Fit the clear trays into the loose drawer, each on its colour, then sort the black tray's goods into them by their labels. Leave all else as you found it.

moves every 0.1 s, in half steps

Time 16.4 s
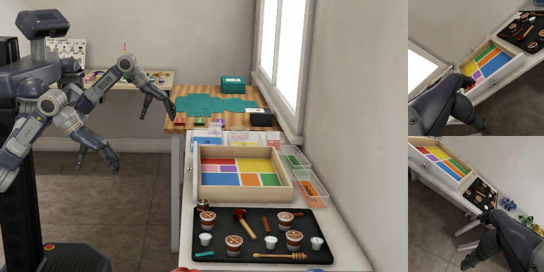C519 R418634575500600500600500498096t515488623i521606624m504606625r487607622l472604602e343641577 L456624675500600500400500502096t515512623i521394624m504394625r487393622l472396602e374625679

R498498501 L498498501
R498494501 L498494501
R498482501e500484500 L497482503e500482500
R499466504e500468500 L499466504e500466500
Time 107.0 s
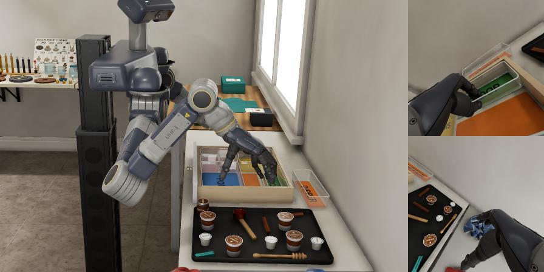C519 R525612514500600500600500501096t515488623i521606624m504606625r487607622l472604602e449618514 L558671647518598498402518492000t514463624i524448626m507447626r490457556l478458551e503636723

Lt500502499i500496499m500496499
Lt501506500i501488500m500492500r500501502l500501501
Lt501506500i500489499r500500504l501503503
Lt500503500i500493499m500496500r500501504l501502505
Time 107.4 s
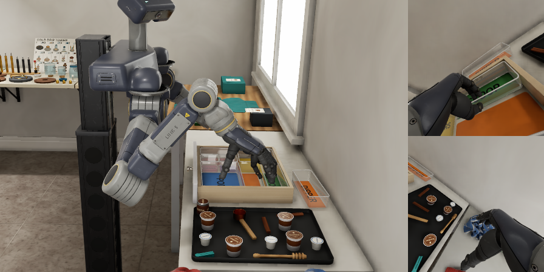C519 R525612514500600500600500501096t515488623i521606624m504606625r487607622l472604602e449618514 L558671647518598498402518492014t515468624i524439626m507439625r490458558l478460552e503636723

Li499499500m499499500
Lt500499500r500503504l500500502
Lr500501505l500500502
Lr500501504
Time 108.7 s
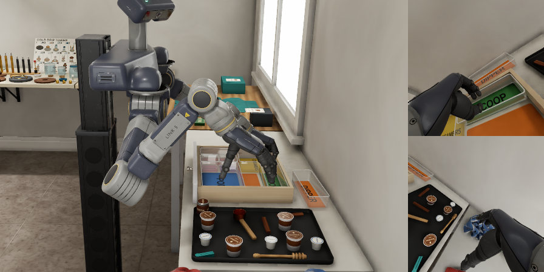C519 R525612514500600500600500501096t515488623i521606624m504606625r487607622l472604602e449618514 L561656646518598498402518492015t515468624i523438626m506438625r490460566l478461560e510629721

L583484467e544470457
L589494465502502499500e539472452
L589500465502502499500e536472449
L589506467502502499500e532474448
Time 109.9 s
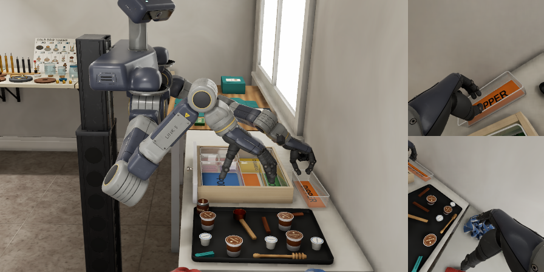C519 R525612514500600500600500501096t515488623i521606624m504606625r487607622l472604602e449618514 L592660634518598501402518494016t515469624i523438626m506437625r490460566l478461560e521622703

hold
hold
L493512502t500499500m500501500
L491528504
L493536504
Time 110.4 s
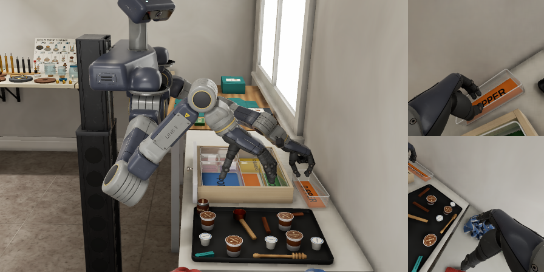C519 R525612514500600500600500501096t515488623i521606624m504606625r487607622l472604602e449618514 L591664634518598501402518494015t515468624i523438626m506438625r490460566l478461560e520623704

L495538503i500501500e494512500
L498536501
L500530502
L498516501
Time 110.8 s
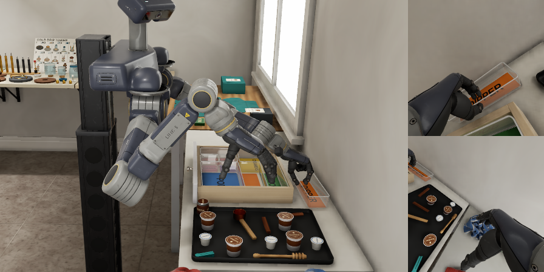C519 R525612514500600500600500501096t515488623i521606624m504606625r487607622l472604602e449618514 L591672634518598501402518494015t515468624i523439626m506438625r490460566l478461560e519626703

L498504501
hold
L498498501500500502500t500497500i500505500m500504500
Lt500496500i500506500m500505500
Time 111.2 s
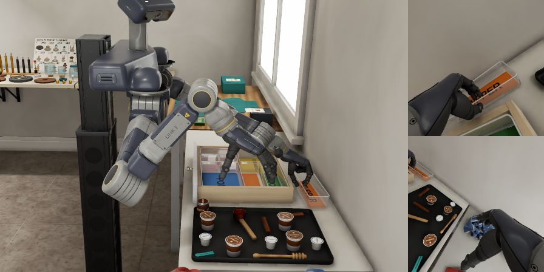C519 R525612514500600500600500501096t515488623i521606624m504606625r487607622l472604602e449618514 L590672634517598501402517494011t515467624i523442626m506440625r490460566l478461560e519627703

Lt500496500i500506500m500505500
Lt500496501i500506500m500505500
Lt500496500i500505500m500505500
Lt500495500m500505500
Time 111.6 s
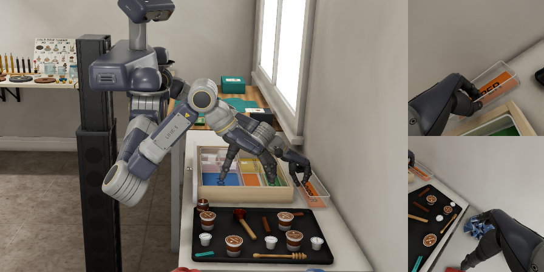C519 R525612514500600500600500501096t515488623i521606624m504606625r487607622l472604602e449618514 L590672634517598501402517494001t515463625i524447626m506447626r490460566l478461560e519626703

Lt501492497i499506498m500503498
Lt503476490i497513494m499510494r500500498l501500498
Lt505463479i495520490m498516489r500500497
Lt506460476i494521488m498518488l501500497
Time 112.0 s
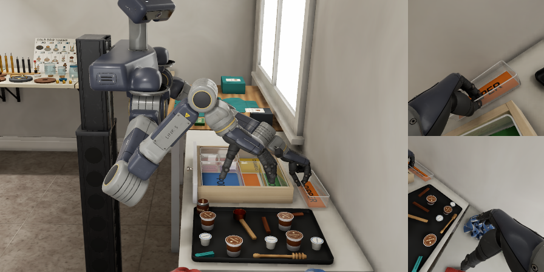C519 R525612514500600500600500501096t515488623i521606624m504606625r487607622l472604602e449618514 L591672634517599501402517494000t515460624i523449626m507448625r490460564l479461558e519626703

Li493522489r500500497
L498494501i494523488r500500497l501500497
L498474501t506462477r500500497
L495448503r500500497l500500498
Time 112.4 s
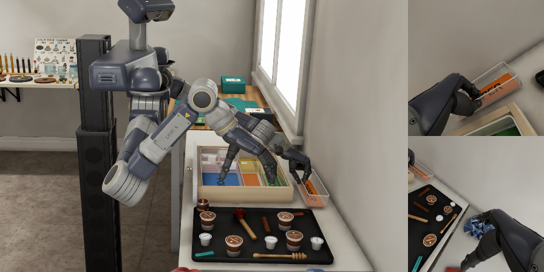C519 R525612514500600500600500501096t515488623i521606624m504606625r487607622l472604602e449618514 L590669634517598501402517494000t515460624i524449626m507448625r491460560l480461555e519626703

L484420506m497519488r500500497l500500498e513470514
L467406510500502498500e511466521
L440420518r499499498l500499498e500482531
L414446524500502498500e488500538
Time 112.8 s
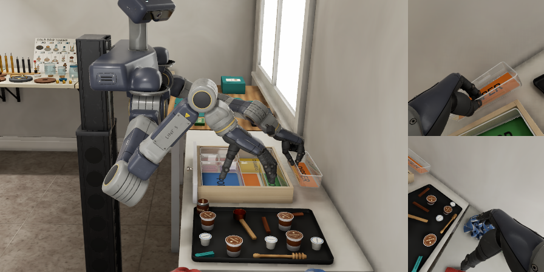C519 R525612514500600500600500501096t515488623i521606624m504606625r487607622l472604602e449618514 L581651637519598501402519495000t515460624i524449626m507448625r490460557l479460552e521621708

L398472528500502498500e477516542
L391490530501502496500r500499499l500499499e471522540
L389500530501502496500e470524536
L390502528500502498500e471524532
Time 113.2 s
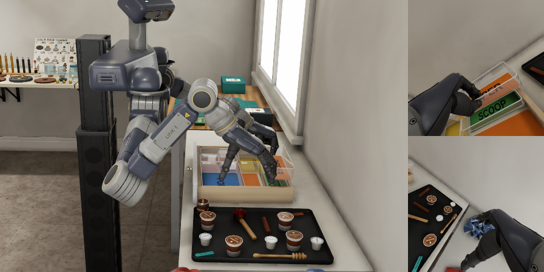C519 R525612514500600500600500501096t515488623i521606624m504606625r487607622l472604602e449618514 L557649643522598501402522497000t515460624i524449626m507448625r490459556l478459551e515625717

L392502528500502498500r500498499l500499499e472522528
L400504526500502498500e474520520
L429514519500502500500
L460524511
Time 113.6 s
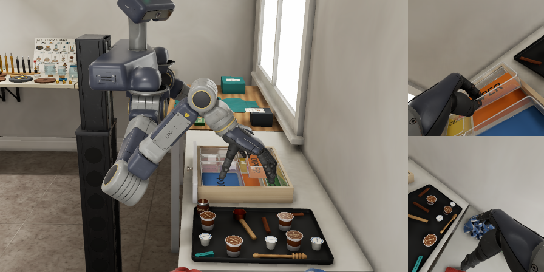C519 R525612514500600500600500501096t515488623i521606624m504606625r487607622l472604602e449618514 L540651647523597500403523499000t515460624i524449626m507448625r490457556l478458550e509629722

L483520504
L493508502
L498502501
hold
hold
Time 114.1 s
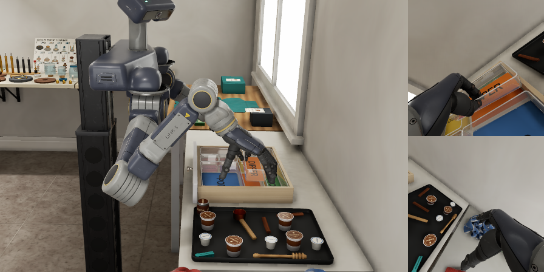C519 R525612514500600500600500501096t515488623i521606624m504606625r487607622l472604602e449618514 L538653648522597500403522499000t515460624i524449626m507448625r490457556l478458550e507631723

hold
hold
L497506503499498498500
L495512503497496497500
L495508503
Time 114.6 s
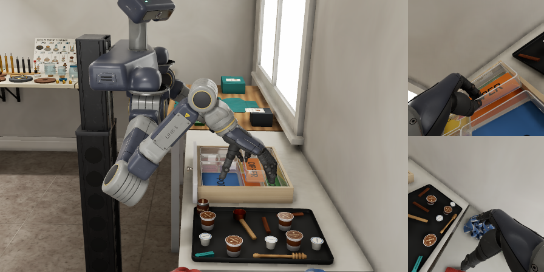C519 R525612514500600500600500501096t515488623i521606624m504606625r487607622l472604602e449618514 L538655648523597500403523497000t515460624i524449626m507448625r490457556l478458550e506631723

L497504503498498500500
L497512503
L500522502
L500526502
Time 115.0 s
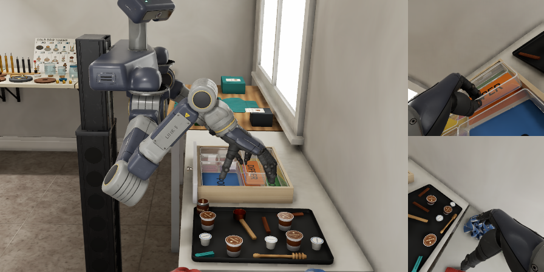C519 R525612514500600500600500501096t515488623i521606624m504606625r487607622l472604602e449618514 L538658648523597499403523496000t515460624i524449626m507448625r490457556l478458550e505633724

L498524501e494500507
L498514501e499498506
L498504501
L498500501
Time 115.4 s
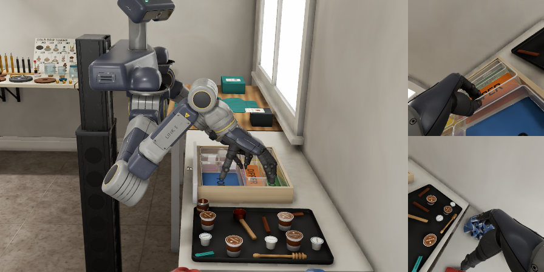C519 R525612514500600500600500501096t515488623i521606624m504606625r487607622l472604602e449618514 L538662648523597499403523496000t515460624i524449626m507448625r490457556l478458550e504633725

hold
hold
L498508501t507462478
L498516501
L497518503499500498500
